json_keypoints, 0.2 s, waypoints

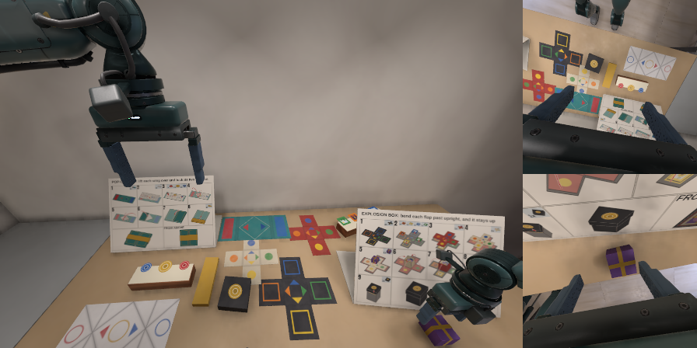R 295 -482 889, 0 0 -100, 0 -100 0, 89. L 390 146 1276, 0 0 -100, 0 100 0, 110. Base. Camera 120 -6 1433, 86 -6 -50, -7 -100 0
{"right": {"points": [295.3, -482.8, 1009.1, 294.6, -427.6, 889.4, 294.9, -537.0, 888.9]}, "left": {"points": [390.1, 145.5, 1396.2, 390.2, 210.5, 1276.3, 390.3, 80.5, 1276.2]}, "base": [0.0, 0.0, 0.000]}

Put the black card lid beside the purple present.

{"right": {"points": [307.1, -434.3, 1022.2, 307.2, -369.0, 902.4, 306.0, -498.8, 901.9]}, "left": {"points": [390.1, 146.0, 1396.2, 390.2, 211.0, 1276.3, 390.3, 81.0, 1276.2]}, "base": [0.0, -0.2, 0.000]}
